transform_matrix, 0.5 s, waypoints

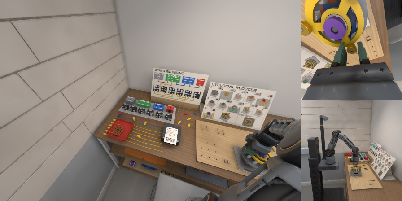R 410 -238 130, 0 0 -100, -94 34 0, 31. Base. Head 18 42. Camera 20 192 697, 71 23 -67, 31 -95 0
matrix: -0.338 -0.941 0.002 0.410 -0.941 0.338 0.002 -0.238 -0.002 -0.001 -1.000 0.130; gripper: 0.031
base: 0.000 0.000 0.000
head: 0.313 0.733

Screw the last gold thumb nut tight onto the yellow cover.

matrix: -0.338 -0.941 0.001 0.396 -0.941 0.338 0.002 -0.228 -0.002 0.000 -1.000 0.207; gripper: 0.060
